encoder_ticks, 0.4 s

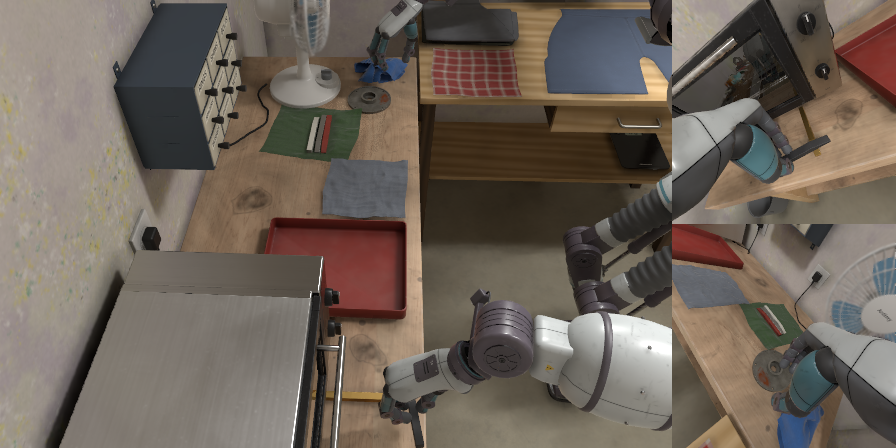R joints 85 79 -64 115 75 -51 11, 661 -380 934, 0 -1 -100, 89 45 0, 47, tips 21 24 153, 30 92 155, 6 92 155. L joints 11 73 16 107 58 -59 26, 623 615 895, 0 1 -100, -98 -17 0, 9, tips 21 -40 154, 30 -69 155, 6 -70 155. Torso joints 436. Base. Camera 677 1075 1855, 8 -67 -74, -100 -7 -4
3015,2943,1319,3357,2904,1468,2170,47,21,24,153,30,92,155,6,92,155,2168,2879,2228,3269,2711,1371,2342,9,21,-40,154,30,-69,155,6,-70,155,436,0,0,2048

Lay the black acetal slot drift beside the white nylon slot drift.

3016,2943,1320,3358,2904,1467,2170,47,21,24,153,30,92,155,6,92,155,2249,2905,2124,3373,2667,1334,2462,0,24,-61,148,29,-55,150,6,-63,152,435,0,0,2048
